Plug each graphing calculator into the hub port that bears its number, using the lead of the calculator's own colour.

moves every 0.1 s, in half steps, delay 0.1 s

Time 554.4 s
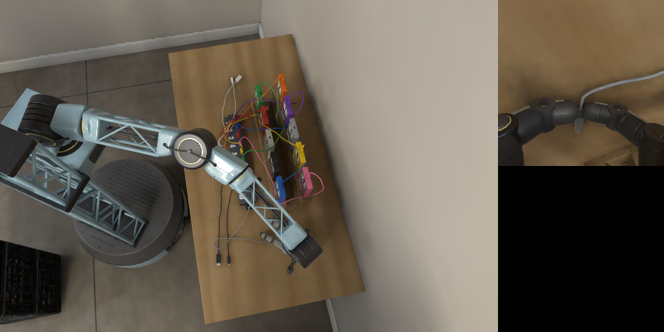C569 R544850308502597524410491542002t500485658i530625657m500511660r470625657e458753364

Rt500499500m500499499
R499496501t500501499i500498502m500495497r500499501
R500488500501500501500t500502499i500495505m500494497r500496504
R501480499503498506500i500494505m500494497r500494505
R501478499504498510500i500493506r500492506
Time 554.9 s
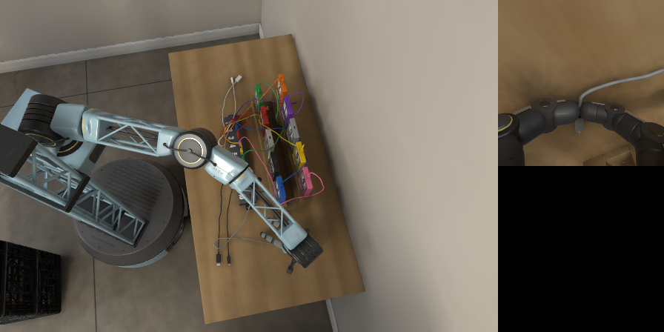C569 R544849308501597524410491542000t500486658i530623658m500508660r470624658e458753364

R501478499506498511500i500493506m500496498r500493506
R501478499507498510500i500493505r500492506
R499486499i500496503m500495497r500492505
Rt500504498i500496503m500494497r500496503
Rt500503499i500494504m500496498r500501499
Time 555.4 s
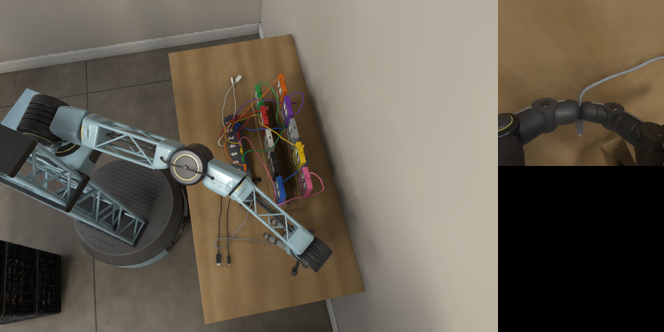C569 R544844308493596528410481540000t500487658i530613667m500507660r470607671e455757353

Rt500502499i500497502r500505496
Ri500500499r500505497
Ri500501499
R496486499500496500500i500499501
R489464494499492501500i500496502r500505497
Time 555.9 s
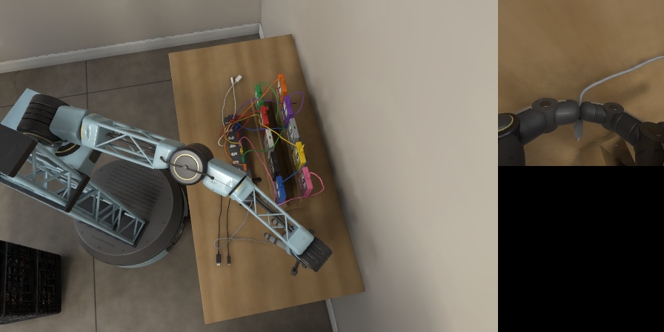C569 R544843308493596528410482540000t500487658i530609669m500507660r470609670e455757353

R480436492496482501500i500498501
R470412490492472503500
R465396490490462504500i500498501r500500499e504434549
R460394489487452504500t500503498i500496502m500495497r500497502
R459400490486444503500i500494503m500494497r500493504
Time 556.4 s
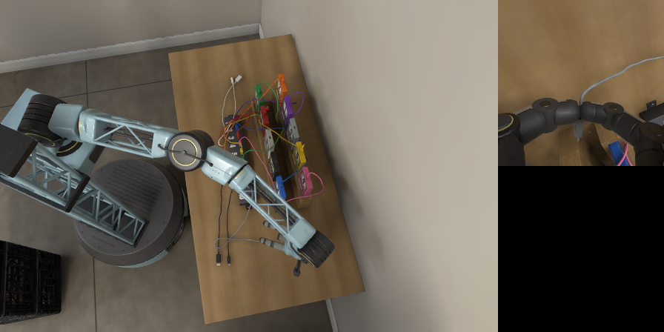C569 R538825305487597522404482522000t500487658i530607670m500507660r470612667e456744361

R459404493484440501500t500504498i500493503m500493496r500492505
R459406493484438501500i500493503m500492496r500492505
R458410494483434500500t500505497i500495503m500491495r500493504e492428591
R456416496484432501500i500497502e483432596
R456418499484430501500t500506497i500498501r500496502e477430591
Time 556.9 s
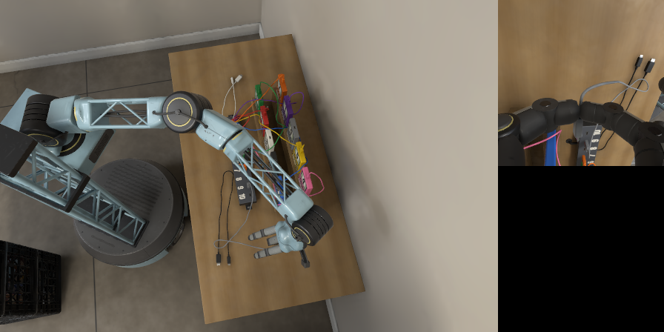C569 R527800302482598499406483470000t500487658i530597675m500507660r470602673e455723382

R458420497486430503500i500498501r500497501
R459420499487432504500
R460416503489432506500r500497501
R462412504490434507500
R462406507490438507500e448422549
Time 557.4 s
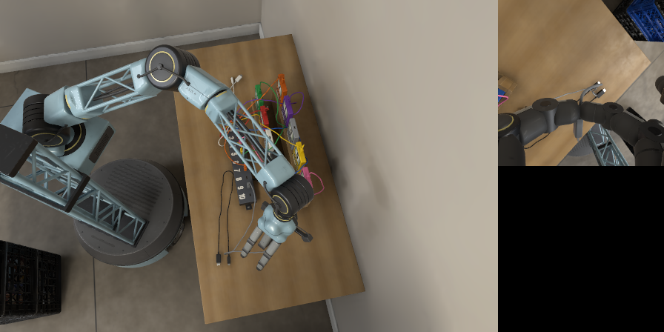C569 R515776302490597477448475418000t500487658i530595676m500507660r470597675e443698404

R463402508489442506500
R469406511490452504500
R473416510493464501500
R482436507496476501500
R489454506497486503500
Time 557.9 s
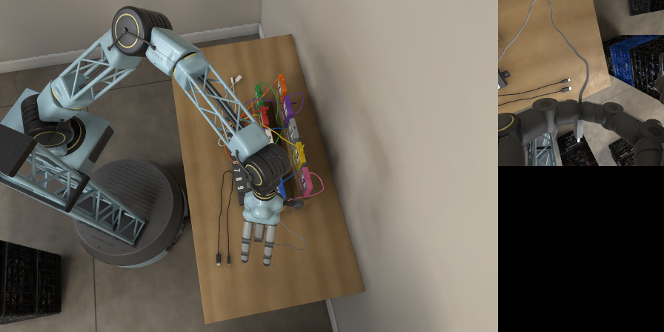C569 R506752304500594466489467406000t500487658i530595676m500507660r470596676e428679413

R494472506499492501500t500505497m500492495r500498501
Rt500503498m500495497r500499500
Ri500504498m500496498r500503498
Ri500506497r500507497
Ri500507496r500507497
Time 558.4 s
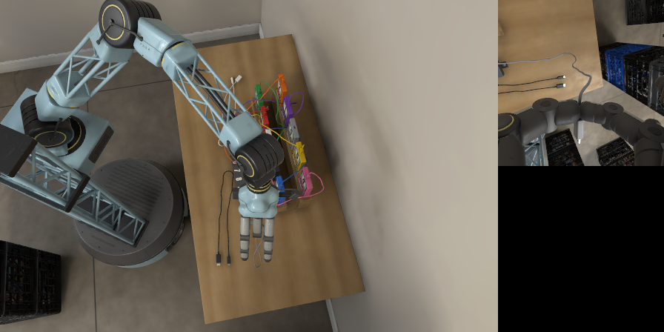C569 R505747304501594466494466406000t500487658i530595676m500507660r470595676e426676413

R500498500i500506497r500505497
hold
Ri500503499r500503499
hold
hold
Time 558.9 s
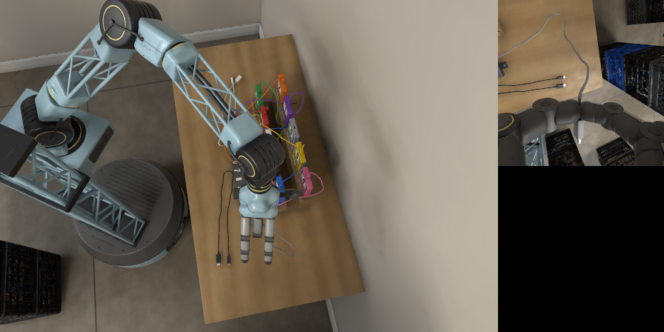C569 R505747304501594466494466406000t500487658i530604672m500507660r470604672e426676413

hold
Rr500501499
hold
hold
Rr500499500
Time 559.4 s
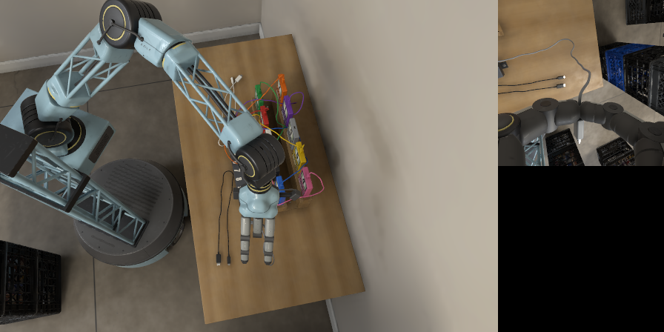C569 R505747304501594466494466406000t500487658i530605672m500507660r470606671e426676413

hold
hold
hold
hold
hold
